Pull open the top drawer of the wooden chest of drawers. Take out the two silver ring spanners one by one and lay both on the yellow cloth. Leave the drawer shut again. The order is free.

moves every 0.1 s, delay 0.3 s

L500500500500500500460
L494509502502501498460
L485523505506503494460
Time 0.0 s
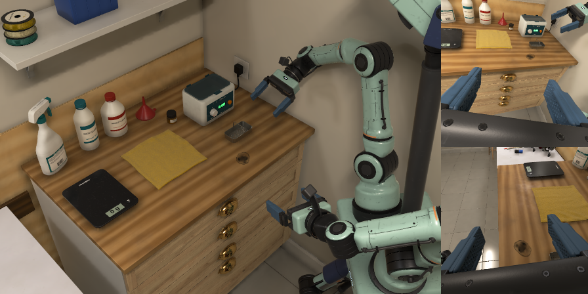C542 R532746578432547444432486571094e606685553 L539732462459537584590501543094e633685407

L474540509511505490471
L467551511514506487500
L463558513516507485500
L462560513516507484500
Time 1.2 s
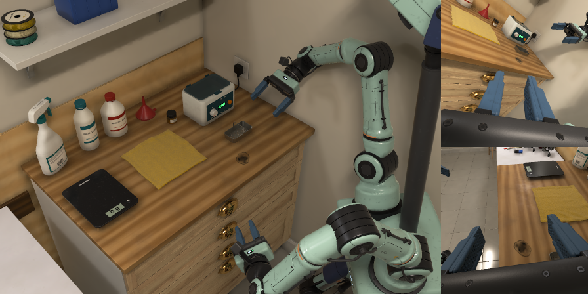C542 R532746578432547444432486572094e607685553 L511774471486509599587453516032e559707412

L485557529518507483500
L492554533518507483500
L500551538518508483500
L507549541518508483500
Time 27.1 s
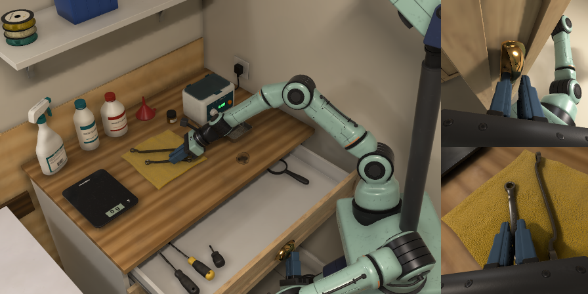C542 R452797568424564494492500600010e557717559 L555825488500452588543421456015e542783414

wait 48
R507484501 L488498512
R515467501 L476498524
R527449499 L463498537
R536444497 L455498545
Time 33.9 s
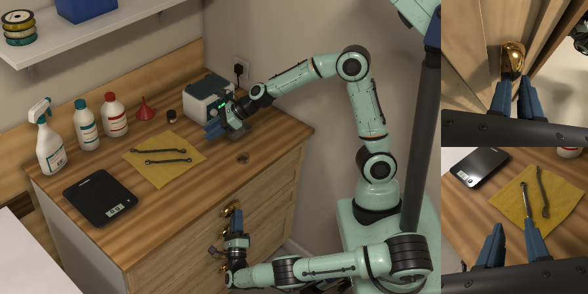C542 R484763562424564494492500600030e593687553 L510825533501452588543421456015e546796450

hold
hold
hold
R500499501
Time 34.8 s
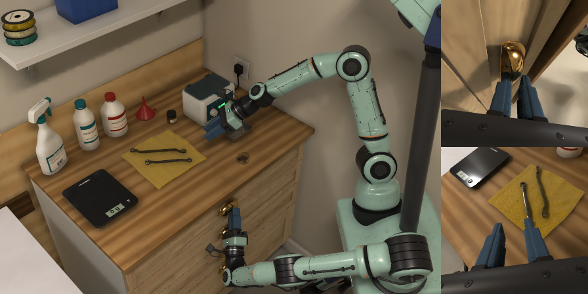C542 R484762562424564494492500600030e593687553 L509825534501452588543421456015e547797452

L499499499
L502508488
L503515475500500500500
L508518463
L515517457e495499473
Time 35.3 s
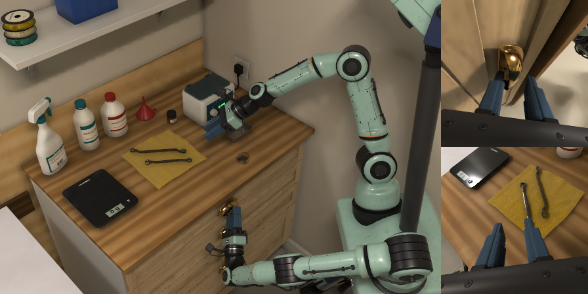C542 R484762562424564494492500600030e593687553 L508824534500451587543421456032e546796451

L521513457
L524509461
L522505468
L518503476
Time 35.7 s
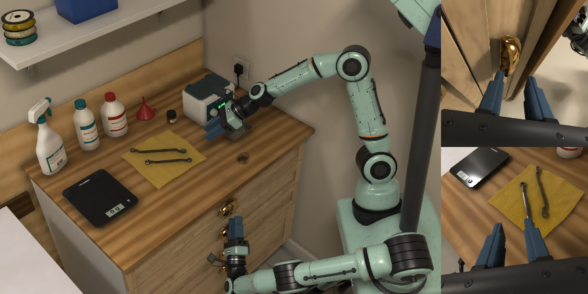C542 R484762562424564494492500600030e593688553 L511829523500451587543421456032e545797443

L512501485
hold
L502500497
hold
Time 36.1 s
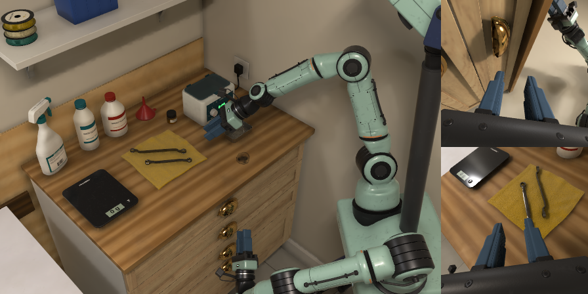C542 R484762562424564494492500600030e593688553 L517831514500451587544421456032e544794437

hold
hold
hold
hold
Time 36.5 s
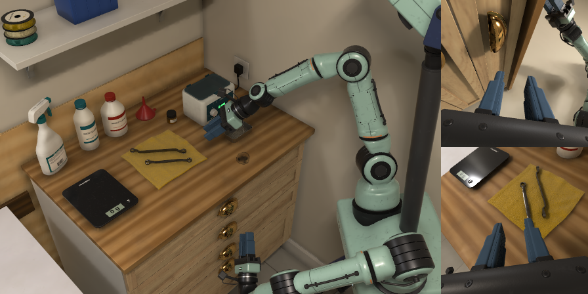C542 R484762562424564494492500600030e593688553 L519831512500451587544421456032e543794435

hold
hold
hold
hold
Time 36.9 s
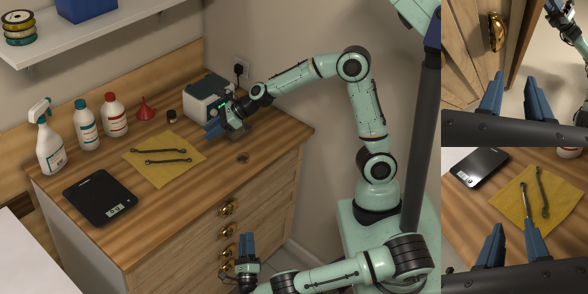C542 R484762562424564494492500600030e593688553 L519831512500451587543421456032e543794435

hold
hold
hold
hold
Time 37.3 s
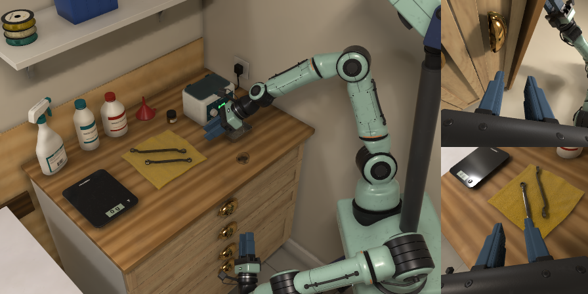C542 R484762562424564494492500600030e593688553 L519831512500451587543421456032e543794435

done
